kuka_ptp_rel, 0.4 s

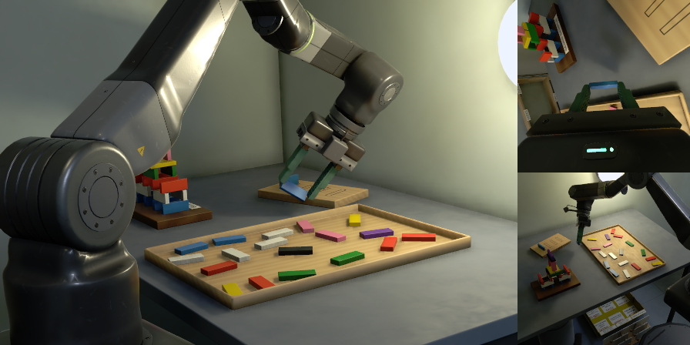R joints -18 63 46 35 88 -49, 632 262 864, -39 48 -79, 74 -34 -57, 51. Torso joints 415. Camera -334 -836 1194, 61 76 -20, 77 -63 -5

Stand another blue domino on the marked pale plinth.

PTP_REL {A1 -1.45, A2 6.90, A3 -13.75, A4 6.21, A5 -5.66, A6 -22.68}
GRIP(45.1)
